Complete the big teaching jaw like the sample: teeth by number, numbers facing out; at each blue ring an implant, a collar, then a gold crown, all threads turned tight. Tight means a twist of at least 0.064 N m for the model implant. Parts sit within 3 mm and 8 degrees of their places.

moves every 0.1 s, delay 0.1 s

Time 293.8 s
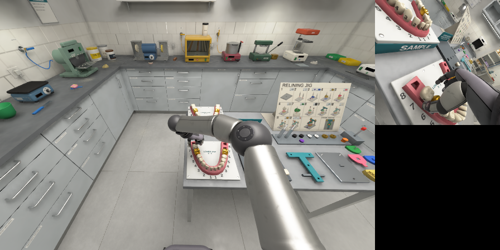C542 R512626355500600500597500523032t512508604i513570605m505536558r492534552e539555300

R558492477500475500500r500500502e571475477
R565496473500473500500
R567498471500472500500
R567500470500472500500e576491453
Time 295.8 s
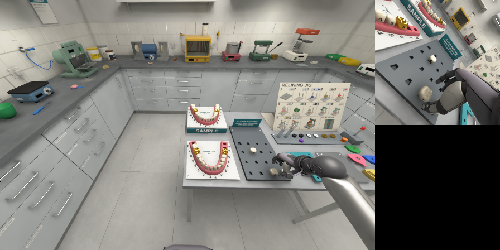C541 R599627320500600500503500600034t512507604i513571605m505536562r492534555e605597224

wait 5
R498500501
hold
hold
hold
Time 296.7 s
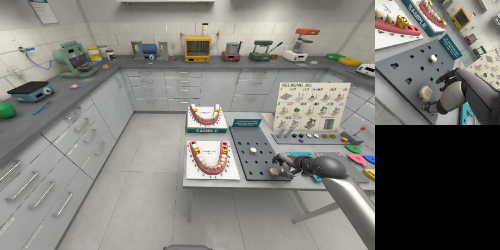C541 R599627320500600500502500600034t512507604i513571605m505536562r492534555e605597224

R499500500t500501500i500499500
R498505500t500505500i500494500
R498511500
R498515500t500505500i500495500
R498515501t500504500i500495500
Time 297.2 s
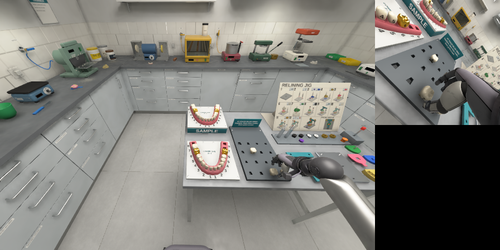C541 R599629320500600500502500600027t512511604i513566605m505536562r492534555e605597224

R499512501t500504500i500495500
R499509500t500504500i500495500
R499505500t500504500i500496500
Rt500504500i500496500
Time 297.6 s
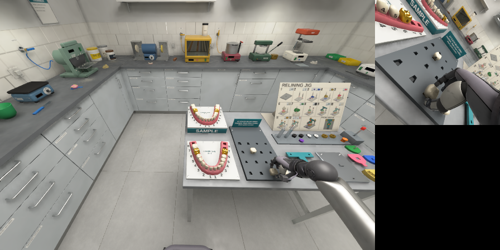C541 R599633321500600500502500600020t513515604i513560605m505536562r492534555e604597224

Rt500504500i500496500
Rt500504500i500495500
Rt500500499i500499500
R499499500t501505499i501495499
R499497500t501511498i502489497m500500498r500500498
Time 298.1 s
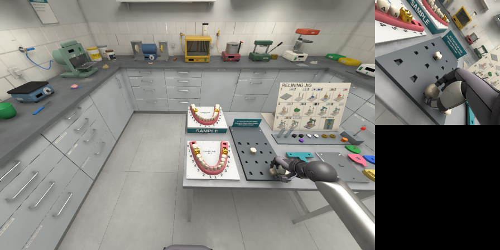C541 R599634321500600500502500600017t513518604i513558606m505536562r492534555e604597224

R499494500t501514497i502486496m500500497
R499485500r500500497e500501502
R498474500500498500500t501514497i502486496m500500497
R496463502500490500500m500500497r500500498
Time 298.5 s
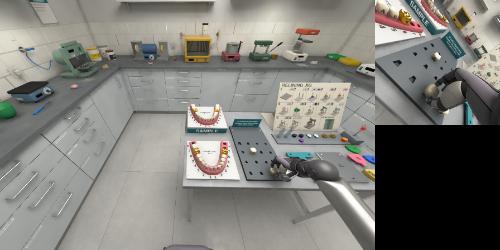C541 R599631321500600500502500600014t513520604i513557605m505536559r492534553e604597224

R491458505500480500500i501486496r500500498
R476464516500471500500m500500497r500500498e511464522
R459475528500464500500e512445536
R447487536500461500500m500500498r500500498e509427546
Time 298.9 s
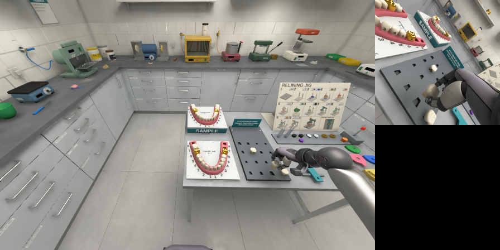C541 R594619324500600500479500598014t513520604i512556605m505537556r492534550e606592228

R442494540500461500500e499417556
R441497541501462500500m500501498r500501498e486420565
R439500542501463500500e475437572
R437501544501463500500e467459575
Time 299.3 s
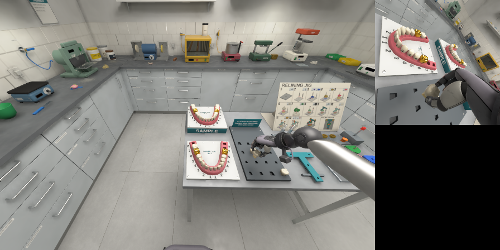C541 R576616336501600499439501579014t513520604i512556605m505537554r492534548e607566245

R437502543501462501500e462480575
R439508540500461501500r500501499e459499572
R445515534500462501500
R461523523501470501500
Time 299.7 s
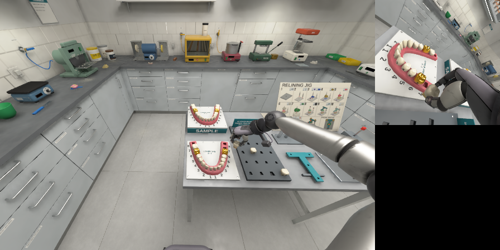C542 R557618350501600499411502546015t513520604i512556605m505537553r492535548e596556269

R478527511501481502500
R492520503501490501500
R498511499
hold
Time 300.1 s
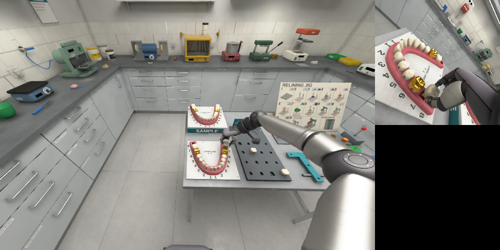C542 R550625354500600500403500525015t513520604i512556605m505537553r492535547e587561281

hold
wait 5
R499498499
hold
hold
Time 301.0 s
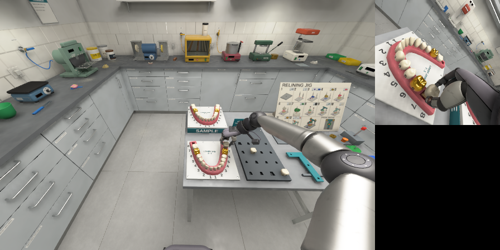C542 R550626354500600500403500524015t513520604i512556605m505537553r492535547e587562282

hold
R499500499
R498501498
R498504498
R499507499
R499512499t500514497r499501500
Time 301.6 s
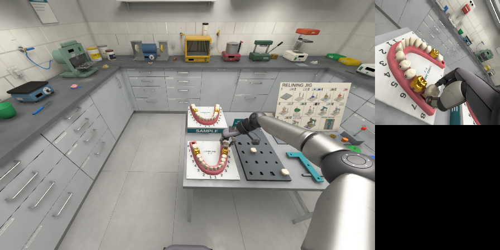C542 R550626354500600500403500524015t513520604i512556605m505537553r492535547e587562282

R499515500
R499512500
hold
hold
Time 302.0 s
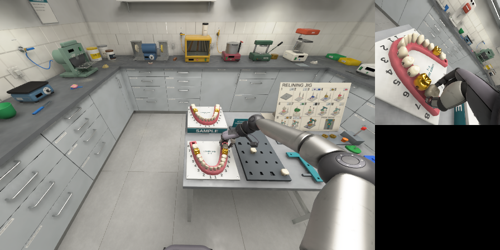C542 R550631354500600500403500525015t512520604i512556605m505537553r491536547e587564283

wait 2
R499499499t500507498i501493498
R499498499t500499500i500499500
Rt500498500i500502500
Rt500498500i500503500
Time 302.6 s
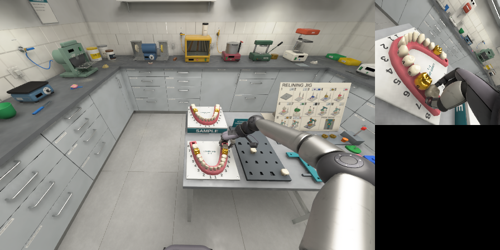C542 R550631354500600500403500524016t512518604i512557605m505537553r491536547e587564283

Rt500497500i500504500
R499497499t500493500i500508500m500499502r500499502
R499488499t500491500i500510500m500500505r500498505
R501478499500503500500t501493500m500499506r501498506
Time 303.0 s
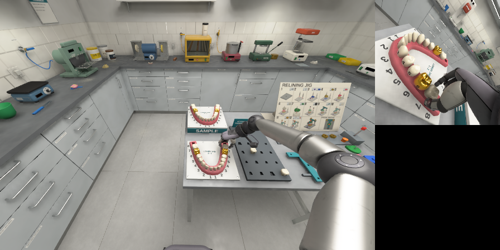C542 R550631354500600500403500524024t512514605i512563605m505537554r491536548e587564283

R511475498500514500500m500499506r501499505
R524479496500528500500m500500505r500499504
R538486495500540500500i500501500
R548493494500546500500
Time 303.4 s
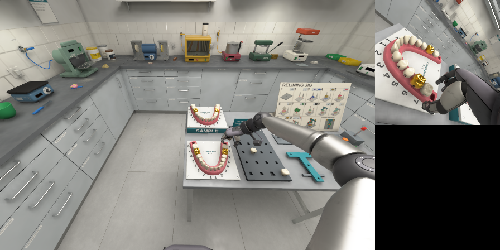C542 R555624354501600500409501542032t513508604i512569605m505536561r492534554e590560278

R553497493500549500500
R555499493500550500500e516483465
R554499493501551500500
R551501494501551500500
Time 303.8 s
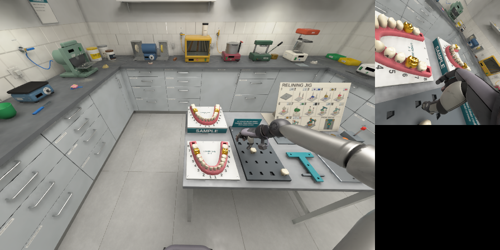C542 R572623352501600499446501584033t513508604i512570605m505537562r491533555e597554266

R542507495501547501500
R531511496500540501500
R519510498500527500500
R510505499
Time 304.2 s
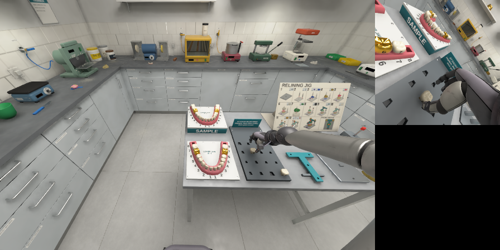C541 R586626350500600500493500600033t513508604i512570605m505537562r491533555e593543264

hold
R501500499500502500500
hold
hold
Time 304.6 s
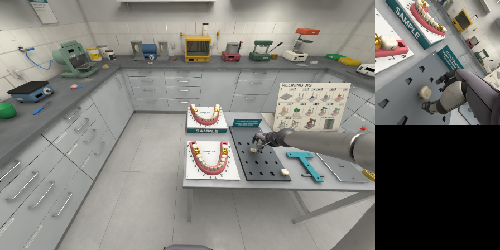C542 R588627350500600500502500600033t513508604i512570605m505537562r491533555e588539267

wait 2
R499499499
Re506505496
R498499499e513512491
Re520520487
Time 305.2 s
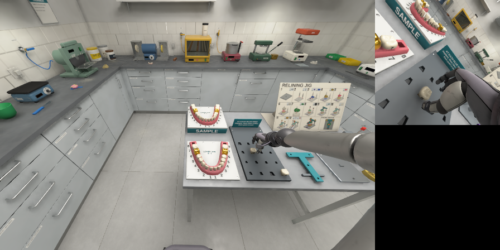C542 R588627350500600500502500600033t513508604i512570605m505537562r491533555e589539267

Re524526485
Re526532484
Re525535484
Re522537485
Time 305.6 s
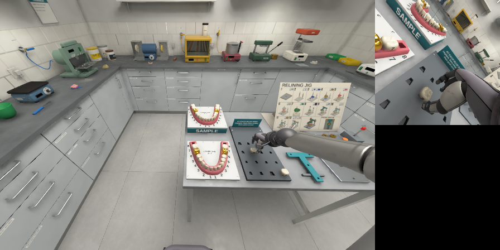C542 R587627350500600500501500600033t513508604i512570605m505537562r491533555e596546263

Re518536487
Re515535488
Re512532489
Re509529492
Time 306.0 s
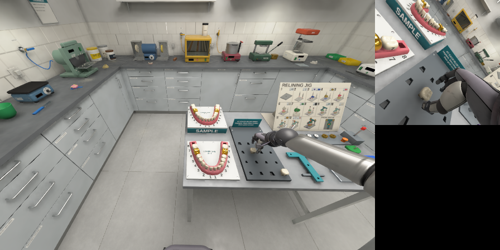C542 R587627350500600500502500600033t513508604i512570605m505537562r491533555e602558258

Re507527493
Re505523495
Re504520495
hold
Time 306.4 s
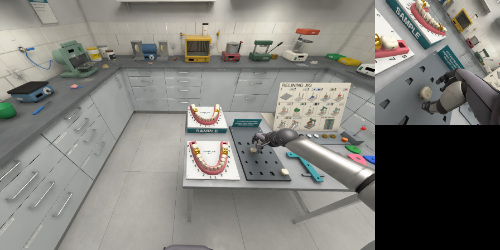C542 R587627350500600500502500600033t513508604i512570605m505537562r491533555e605567256

hold
hold
R499499500
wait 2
R499505500t500505500i500495500
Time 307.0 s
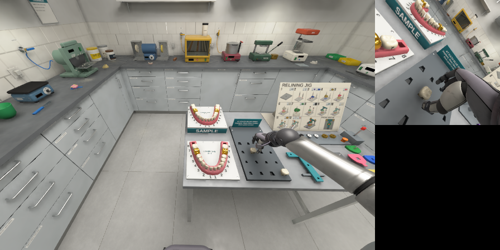C542 R587627350500600500502500600033t513508604i512570605m505537562r491533555e605570255

R498511500
R498515500t500505500i500495500
R498515500t500504500i500495500
R499512500t500504500i501495500
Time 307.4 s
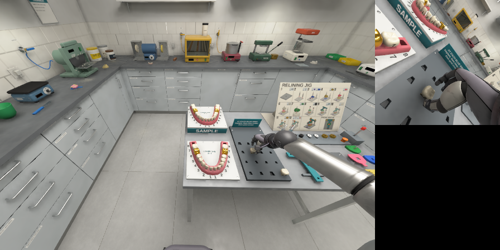C542 R587630350500600500502500600025t513513605i512565605m505537562r491533555e605570256

R499508500t500504500i501495500
R499505500t500504500i500495500
R499502499t500504500i500495500
Rt500504500i500496500
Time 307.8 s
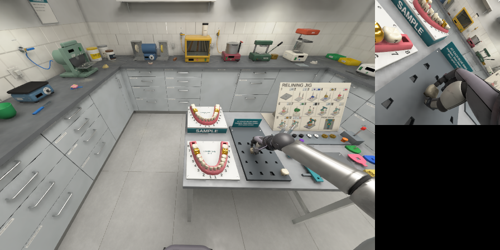C542 R587633350500600500502500600018t513517605i513559605m505537562r491533555e605571257

Rt500504500i500495500
Rt500505500i499500500
Rt500501500i500498500
R499497500t500506499i501493498m500500499r500500499
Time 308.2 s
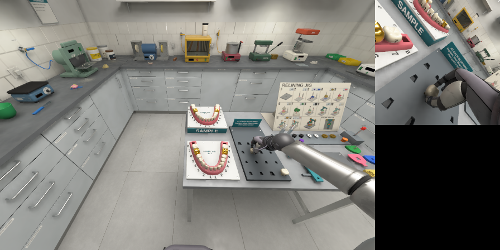C542 R587633350500600500502500600014t513521605i512558606m506537562r491533555e605571257

R499494500t500510497i502486496m500500497r500500498
R499485500t501514496i503484495
R499475500500501500500i502486496m500500497r501500497
R497464500500507500500t501515496i502486496m500500497
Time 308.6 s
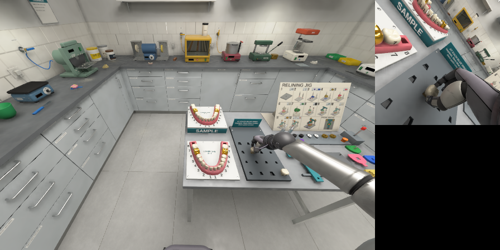C542 R587631350500600500502500600013t513521604i513556605m506537559r491533553e605570256

R492459500500514500500t501514496r500500498
R474464503500522500500m500500497r500500498e495490511
R454474507500528499500e488487526
R439485510500530499500i502485496m500500498r500500498e479484541
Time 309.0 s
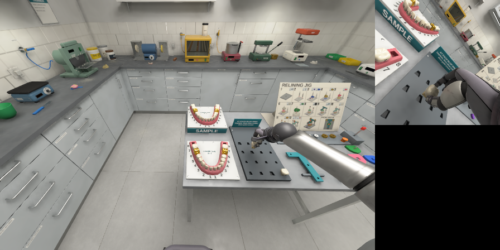C541 R583619351499600499519501598012t513522604i513556605m506537556r492534551e604568257

R431493512501531499500m500500498r500501498e471484550
R429497511501531500500
R428499511501530500500
R429499511501530500500m500501498r500501499
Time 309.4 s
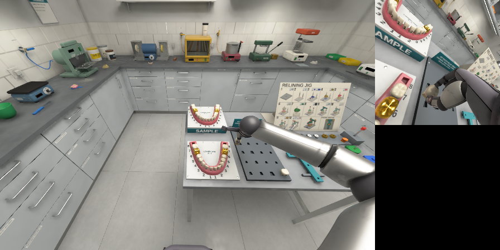C542 R561617355500600499551500586012t513521604i513556605m506537554r492534549e596563272

R428499510500530500500e438493554
R428499510500530500500e433499549
R428499510500530500500
R428499510501529500500r500501499
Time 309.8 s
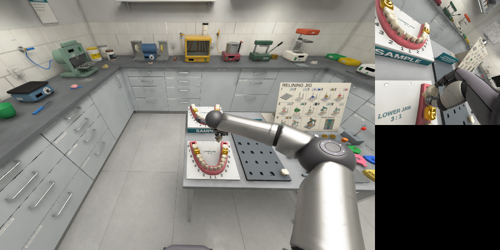C542 R538617359500600499577500564013t513521604i513556605m506538552r492535548e577559290

R428501510501529500500
R433507508501530500500
R441514507500529500500
R460522504500522500500
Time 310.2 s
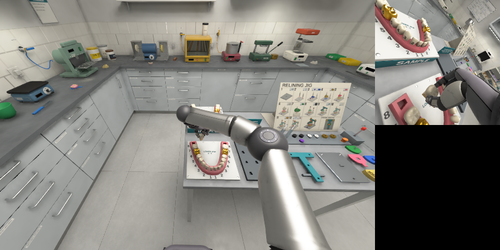C542 R516618362500600500594500534013t513521604i513555605m506538552r492536547e550561301

R479525501501514500500
R493519500
hold
R500503499
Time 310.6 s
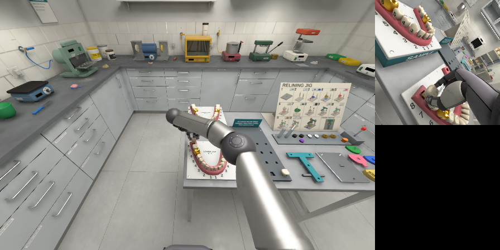C542 R508625363500600500598500518013t513521604i513555605m506538552r492536547e534568302

R499500499500500500500
hold
hold
hold
R500499499
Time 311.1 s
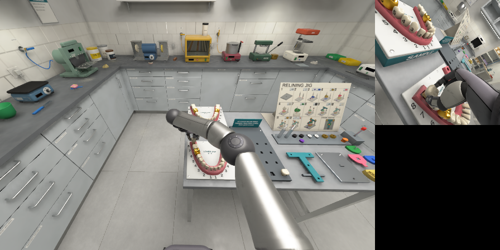C542 R508626363500600500598500518013t513521604i513555605m506538552r492536547e534569302

R501500498
R501503498
R501507499
R500512500
R500515500
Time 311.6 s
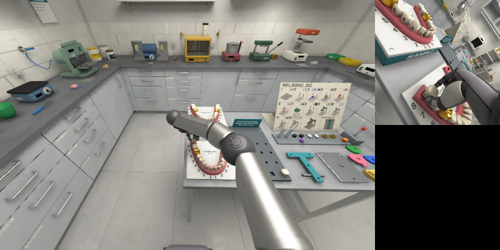C542 R509628363500600500598500518013t513521604i513555605m506538552r492536547e534569303

R499512500
hold
hold
hold
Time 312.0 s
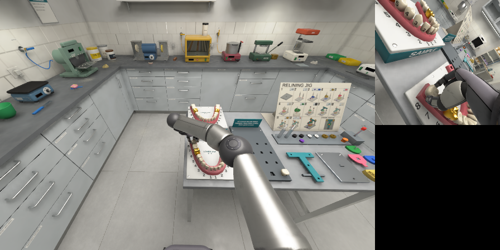C542 R509631363500600500598500518013t513521604i513555605m506538552r492536547e533571302

hold
R500499499t500507499i501492498
R500498499t500501500i500499500
Rt500499500i500502500
Rt500498500i500503500
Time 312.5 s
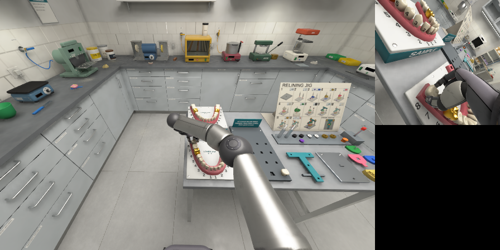C542 R509631363500600500598500518014t513520605i512556606m506538552r492536547e533571303

Rt500496500i500504500
R499497499t500492500i500508500m500499502r500499502
R499488499t500490500i500512500m500499505r500498505
R501479498r500498506
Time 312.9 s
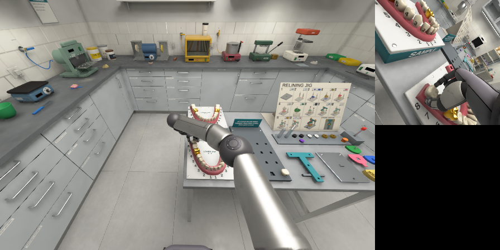C542 R509631363500600500598500518020t512516605i512561606m506538552r492536547e534571303

R510476494500495500500m500500505r500499505
R522479489500490500500m500500505r500500504
R540486483500484500500m500500505e563477493
R553492478500480500500r500500502e576479486
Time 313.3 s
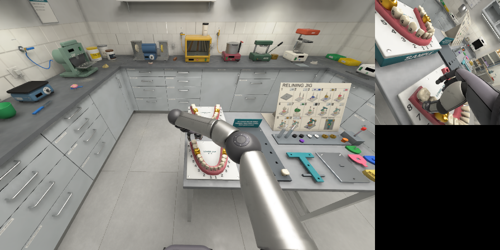C542 R512625362500600500597500522032t512509605i512570606m506537559r492534554e539566302

R560496474500478500500e581483478
R562498471500477500500e580487470
R562499470499477500500
R562500470499477500500
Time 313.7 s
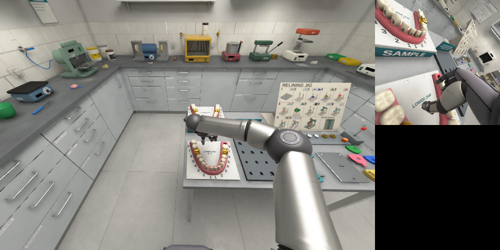C542 R530623355500600501589500545033t512508605i512570606m506537562r492534555e564559296

R563500471499477500500
R563500471499476500500e566506441
R563499471500476500500e561512434
R562500471500477500500e555520429
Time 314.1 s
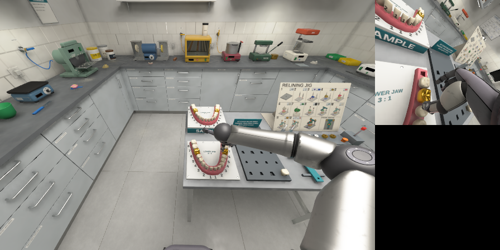C542 R551623346500600500574500567033t512508605i512570606m506537562r492534556e588558280

R562500471500477500500
R562500471500477500500
R563499472500477500500
R563499472500477499500
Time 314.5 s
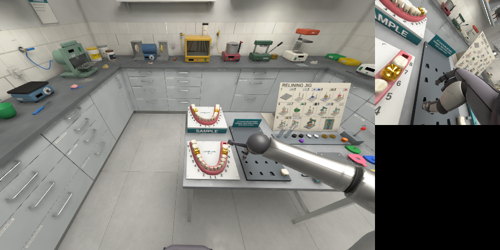C542 R572623337499600500554500584033t512508605i512570606m506537562r492534556e604566256

R564500472500477499500
R564500473500476499500
R562501473500477500500
R558502475500477500500
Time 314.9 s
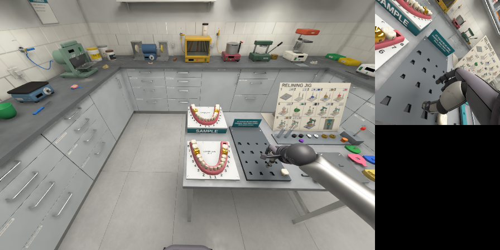C541 R593623328499600500530500595033t512508605i512570606m506537562r492534556e609578233

R546508480500480499500
R532512487501484499500
R517511493501489499500
hold
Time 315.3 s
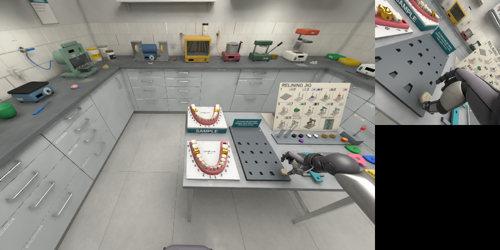C541 R610625321499600500507500600033t512508605i512570606m506537562r492534556e607585223

hold
hold
hold
hold
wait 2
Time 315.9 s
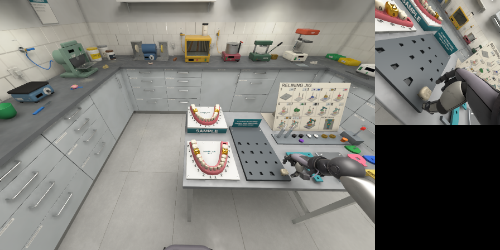C541 R612627320500600501502500600033t512508605i512570606m506537562r492534556e607586222

hold
R498500501
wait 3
R499506500t500504500i500497500
R499512500t500505500i500496500
R499516500t500505500i500496500
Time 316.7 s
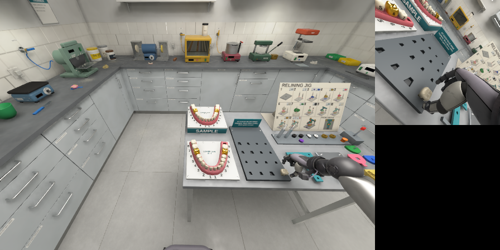C541 R611628320500600501502499600031t513510605i512569606m506537562r492534556e607586223

R499515500t500504500i500495500
R499512500t500504500i500495500
R499509500t500504500i500494500
Rt500504500i500494500
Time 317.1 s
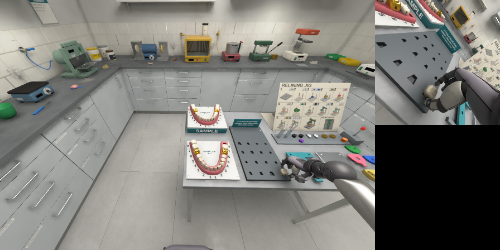C541 R611633320500600500502500600023t513515605i512563606m506537562r492534556e607585223

Rt500504500i500493500
Rt500504500i500493500
Rt500504500i501493500
Rt500505500i500498500
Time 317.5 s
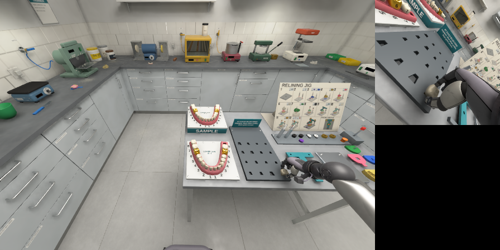C541 R611634320500600501502499600015t513519605i512557606m506537562r492534556e607585223

Rt500505499i501493498
R499498500499500500500t501510497i502488496m500500498r500500498
R499494500t501514496i503483494m500500497
R499485500i502484495r500500497
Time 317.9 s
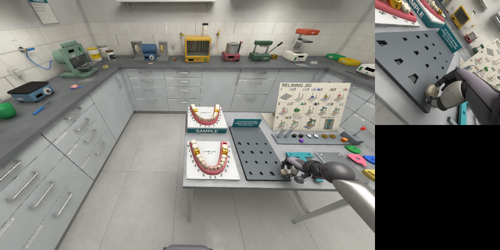C541 R611634320500600500502500600014t513520604i513555605m506537561r492534555e607585223

R498474500500499500500m500500497
R496463502500492500500i502486496r500500498
R491457506500483500500m500500497r500500498
R475464517500474500500
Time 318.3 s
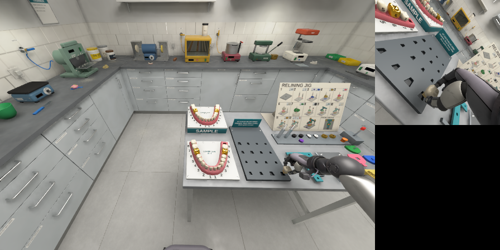C541 R611625321500600500497500600013t513520604i513555605m506537558r492534552e607585223

R459475529500468500500m500500497r500500498
R446487537500466500500
R440494542500466500500m500500498r500500498
R438498542500467500500
